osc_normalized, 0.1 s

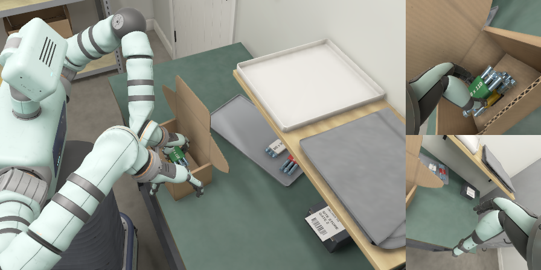R 455 -262 1139, 0 0 -100, 100 0 0, 81, tips 13 -10 103, 18 89 104, 3 90 105. L 452 12 913, -6 11 -99, -88 -47 0, 40, tips 12 -12 105, 18 -65 105, 4 -66 105. Base. Camera 480 -701 1856, 5 64 -77, 100 -7 1

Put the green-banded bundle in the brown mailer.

[0.000, 0.000, 0.000, 0.000, 0.000, 0.000, -1.00, 0.000, 0.000, 0.000, 0.000, 0.000, 0.000, 0.000, 0.000, 0.000, -0.001, 0.000, -0.031, 0.000, 0.000, 0.000, 0.36, 0.000, 0.000, 0.000, 0.000, 0.000, 0.000, 0.000, 0.000, 0.000, 0.000, 0.000, 0.000]
